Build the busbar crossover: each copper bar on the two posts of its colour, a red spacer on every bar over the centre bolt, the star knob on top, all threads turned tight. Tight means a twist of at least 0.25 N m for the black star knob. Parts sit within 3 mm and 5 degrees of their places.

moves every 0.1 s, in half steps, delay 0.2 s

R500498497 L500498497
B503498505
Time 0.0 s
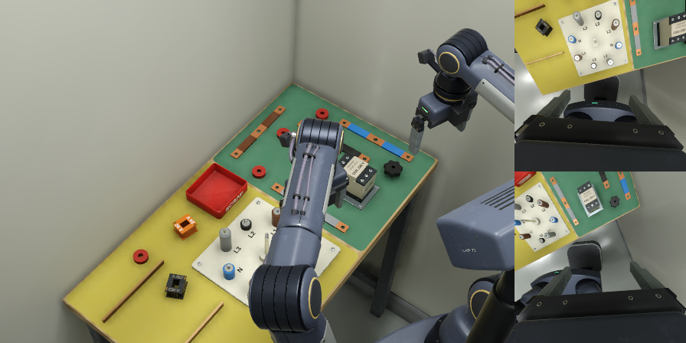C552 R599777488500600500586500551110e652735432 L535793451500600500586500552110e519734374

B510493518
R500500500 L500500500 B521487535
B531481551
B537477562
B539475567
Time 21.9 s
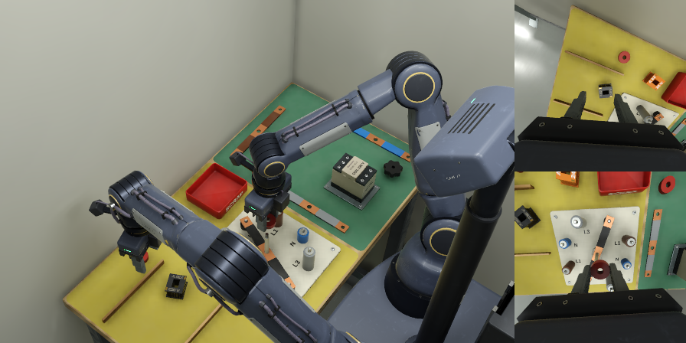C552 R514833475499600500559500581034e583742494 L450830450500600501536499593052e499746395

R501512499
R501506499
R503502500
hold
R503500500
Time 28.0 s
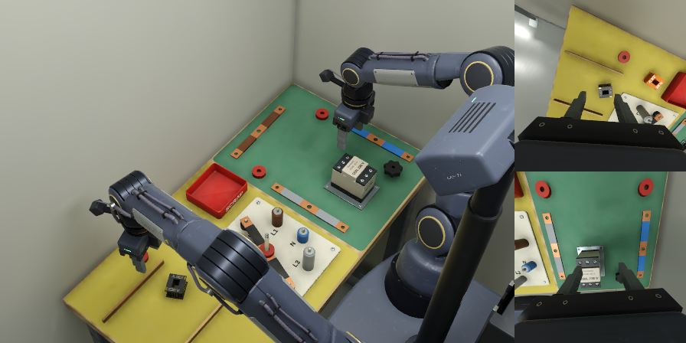C552 R567833540500600500560500580067e619737494 L450830451500600501536499593052e499745395

R558548572e495524545
R546564556
R533570535
R516562518
R508548506
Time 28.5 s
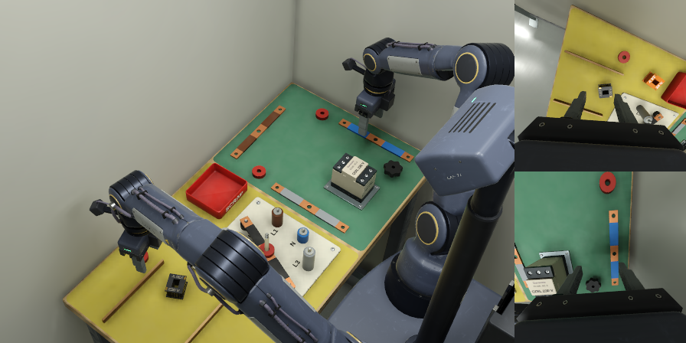C552 R581844558500600500560500580067e618742502 L450830451500600501536499593052e499746395

R504534502500500500500
R503524500
R500512500
R501504499
R501500499
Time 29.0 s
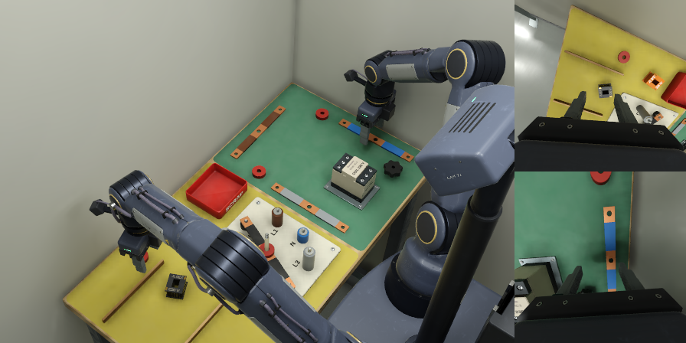C552 R583855560500600500560500580067e616746509 L450830451500600501536499593052e499745395

hold
hold
hold
R500498497
hold
R499498496
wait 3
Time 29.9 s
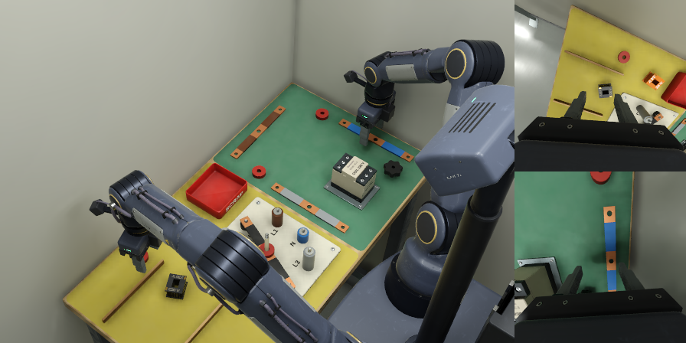C552 R583855560500600500560500580067e616746510 L450830451500600501536499593052e499745395

R504510499500502500504
R508522500
R508536500500502500500
R506542500
R503536500
R501526499
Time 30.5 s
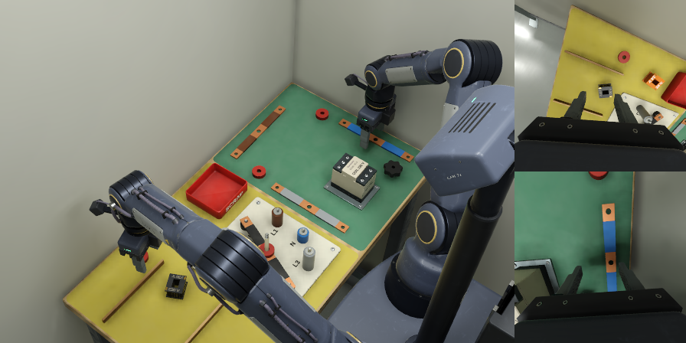C552 R583858560500600500561500579068e615748512 L450830451500600501536499593052e499745395

R501512499
R501504499
R501500499
R500500497500500500460
R500498497500500500460
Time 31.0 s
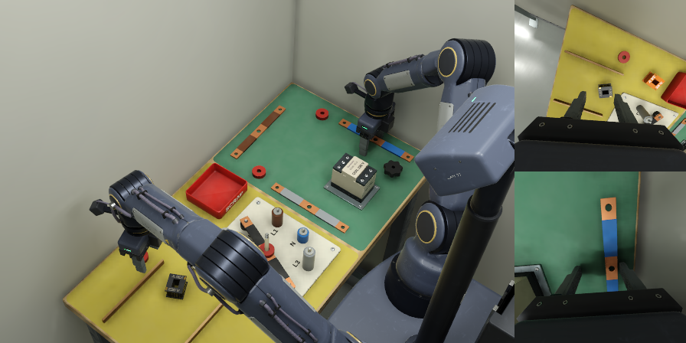C552 R584866561500600500562500579071e614750515 L450830451500600501536499593052e499745395

R500498497500500500460
hold
R500498497500500500460
R500498497500500500460
R500498497500500500467
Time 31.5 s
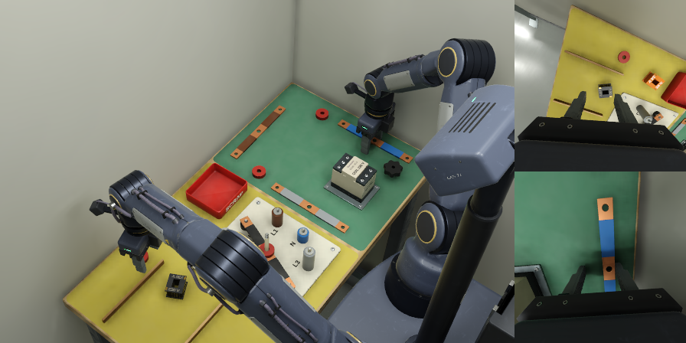C552 R584866561500600500562500579047e614750515 L450830451500600501536499593052e499745395

hold
hold
hold
hold
hold
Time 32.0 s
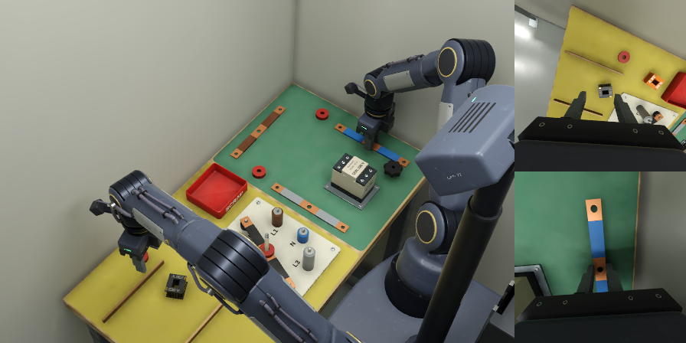C552 R584866561501600500562500579022e614750515 L450830451500600501536499593052e499745395

R500484497
R497464494500500503500
R496430493
R495406488
R487392482500496500500
R479398471500492500500
R464410455500486500500
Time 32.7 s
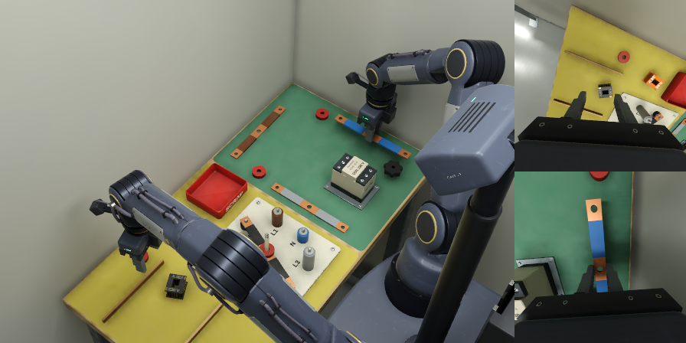C552 R583853559499600500562500579022e617745508 L450830451500600501536499593052e499745395

R453430437500478500500
R441454424500472500500
R434478417500468500500
R433492415500466500500
R430496412500464500500
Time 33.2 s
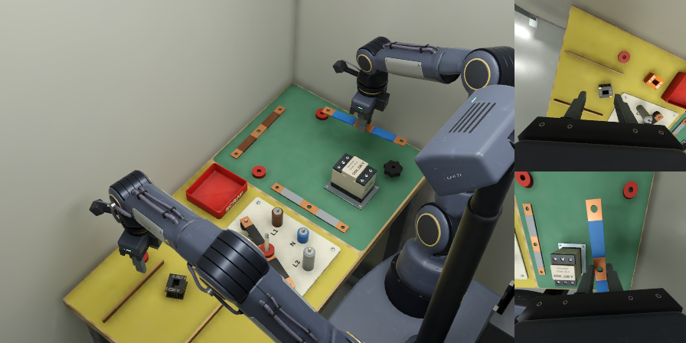C552 R573833546499600500548500587022e620738495 L450830451500600501536499593052e499745395

R431496414500466500500
R431498414500466500500
R431498411499466501500
R433498412499466501500
R433496415500466500500
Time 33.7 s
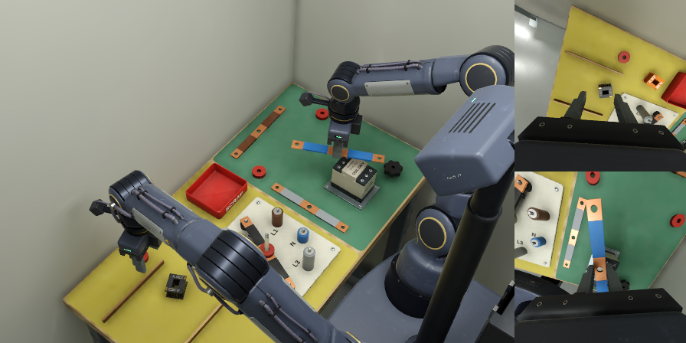C552 R555832524500600501519499598022e618737494 L450830451500600501536499593052e499746395

R431498414500466500500
R430498412500466500500
R433498415499466501500
R431498414499466501500e436516519
R434498417501466501500
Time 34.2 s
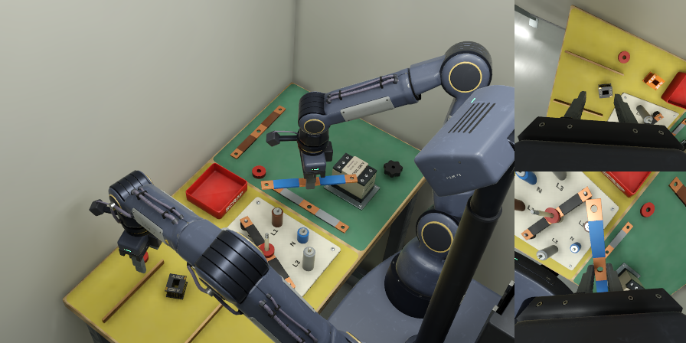C552 R537832501500600501488500599022e607739498 L450830451500600501536499593052e499745395

R439496423501470501500
R448496431499474501500
R458498443499478501500
R466500455500480500500
R474506466500486500500
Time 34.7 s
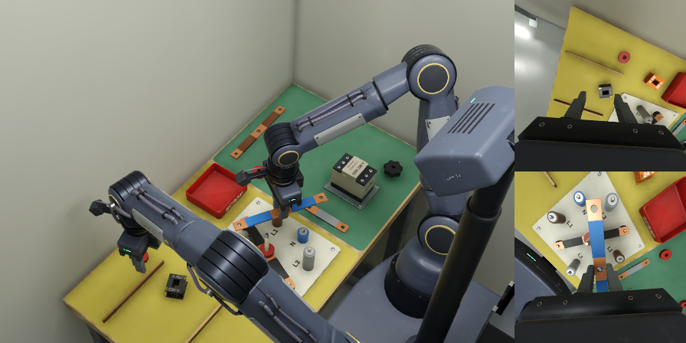C552 R520832481500600500461500592022e590742500 L450830451500600501536499593052e499746395

R482512478500492500500
R492516488
R497514494499498501500
R501510499
R503506500
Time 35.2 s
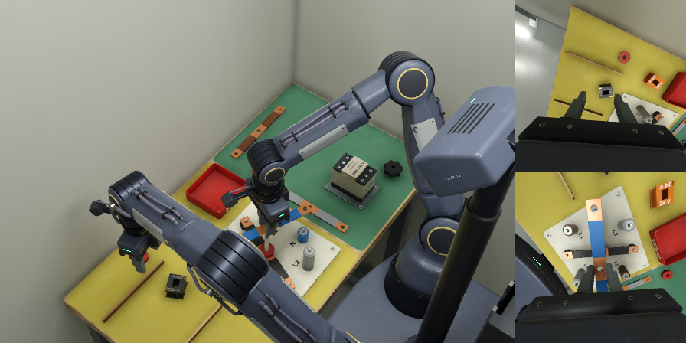C552 R513835473500600500451500587022e580745499 L450830451500600501536499593052e499746395

R503502500
R503500500
hold
hold
R501498499
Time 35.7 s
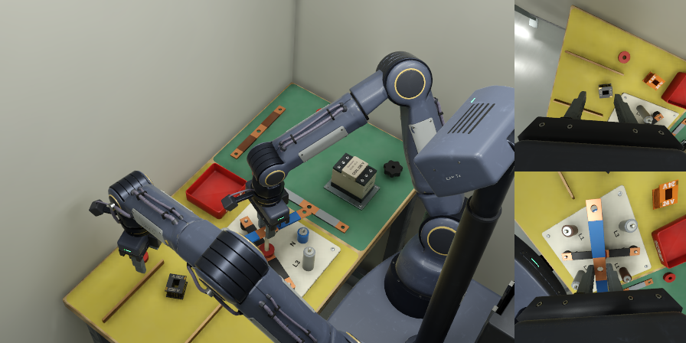C552 R513837473500600500450500587022e580746499 L450830451500600501536499593052e499746395

hold
hold
hold
R503498500
R504498502
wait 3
R501504499
R501512499501502499500
R501520499
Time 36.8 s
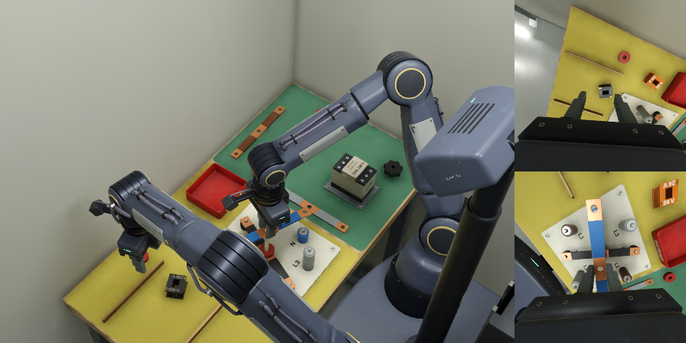C552 R514837473500600500450500587022e580746499 L450830451500600501536499593052e499746395

R501524499
R501528499
R504532499
R503542500
R503550500
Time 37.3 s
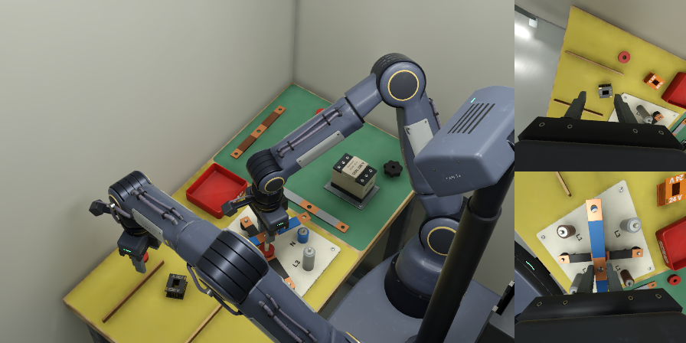C552 R513843473500600500451500587022e577747500 L450830451500600501536499593052e499746395

R501546499
R503534497
R503518500
R503510500
hold
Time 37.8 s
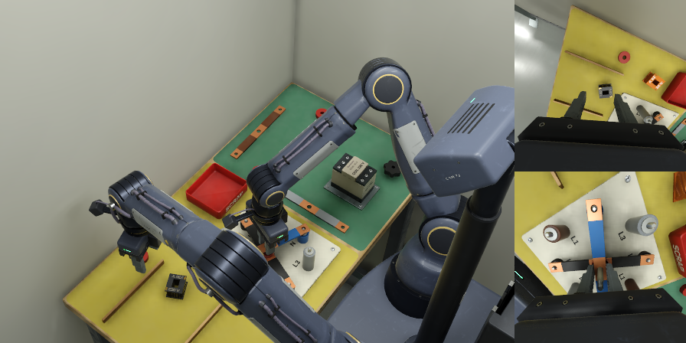C552 R513854473500600500451500587022e571751500 L450830451500600501536499593052e499746395

hold
R501500499500500500515
hold
hold
hold
R503496500500500500530 L501498501
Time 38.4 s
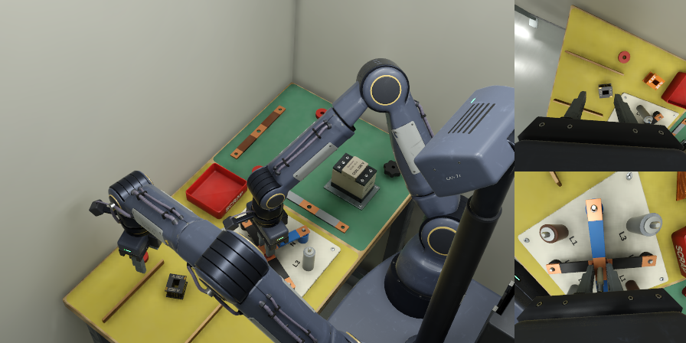C552 R514856473500600500451500587029e570751501 L450830451500600501536499593052e499746395

R503482500 L495500513499498501500
R501462501 L487502531
R501430504 L475514556
R501408513500498500500e547478503 L466526575
R501408540500494500500 L463548578
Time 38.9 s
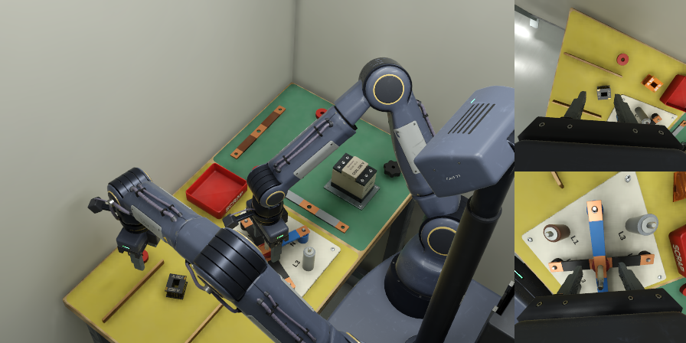C552 R514852473500600500451500587067e572750500 L448831453500600500535500594052e498747397

R503428571500490500500 L469566567
R503456595500488500500 L477574546
R504482608500486500500 L486570526
R504496613500486500500 L493556510
R502500615500484500500 L498542504
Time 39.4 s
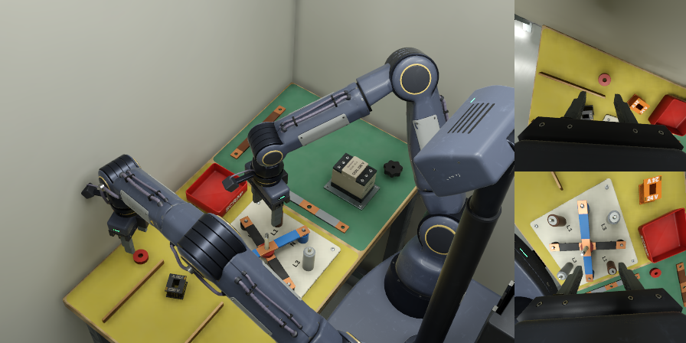C552 R513833486500600500446500584067e585746503 L440844471500600499535500594052e489762414

R502500615500484500500 L500528500
R502500615501486501500 L501518499
R504498613503486500500 L501508499
R503500612501484499500 L501502499
R501500613500484500500
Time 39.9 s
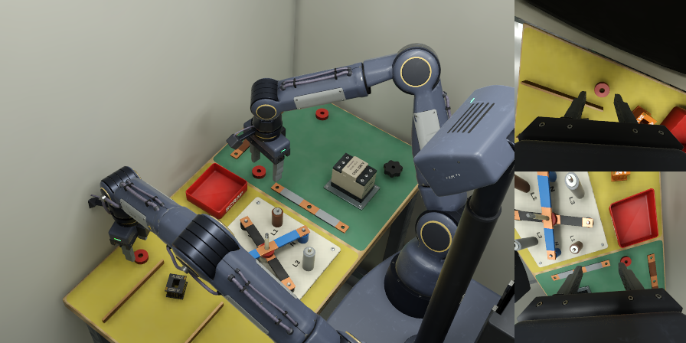C552 R514833517500600499435500576067e589751512 L438855472500600500535500594052e486767417

R501500613501486501500
R502502615501486501500
R501510610501486501500
R500532600500486500500
R498552589501488499500
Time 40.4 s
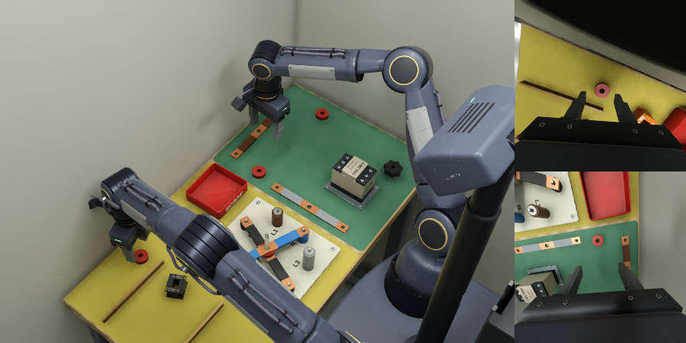C552 R514833547500600500425500566067e586760520 L438855472500600500535500594052e486767417

R496568566503492500500
R496572539e479554527
R496560517501498501500
R497548506
R497530500
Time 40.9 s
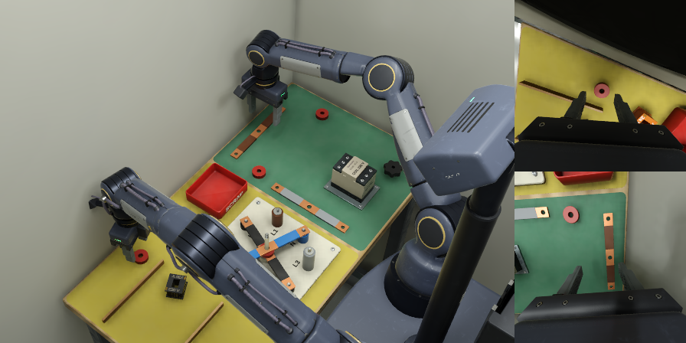C552 R513845567500600500420500559067e580774528 L438855473500600500535500594052e486767417

R499520499
R500510500
R501504499
hold
hold
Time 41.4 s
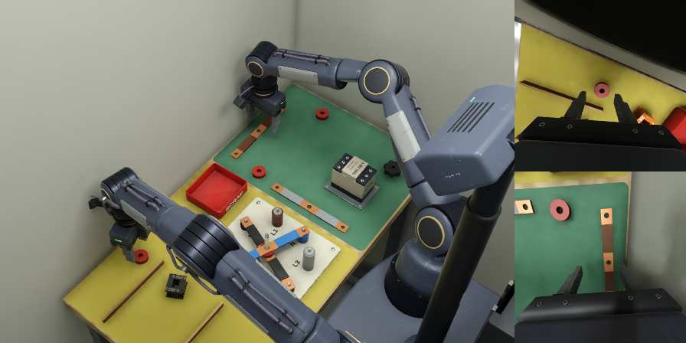C552 R512855569500600500419500559067e578779530 L438855472500600500535500594052e486767417

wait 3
R500498497
hold
R500498497
hold
hold
L503510500
L504522502
L504536502
